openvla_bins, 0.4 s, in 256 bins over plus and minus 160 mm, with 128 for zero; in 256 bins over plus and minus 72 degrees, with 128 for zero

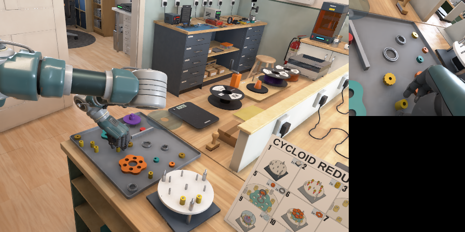R -215 118 997, -11 85 51, 98 18 -9, 13, tips 16 27 125, 15 67 125, 6 43 74, -10 40 66, -21 39 59. Base. Camera 659, 12 -85 -51

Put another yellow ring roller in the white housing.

128 128 128 128 128 128 4 127 133 128 128 123 128 128 128 128 128 128 128 128 128 128 128 128 128
